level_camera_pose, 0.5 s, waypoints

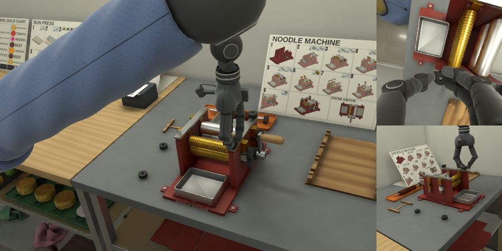R 55 577 850, 0 100 0, 33 0 95, 15, tips 0 -20 175, 15 14 176, -15 22 178. Base. Camera 760, -6 52 85, 99 11 0
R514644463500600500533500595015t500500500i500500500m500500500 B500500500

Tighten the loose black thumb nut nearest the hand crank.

R515644462500600500534500594031t500491501i500514501m500507500
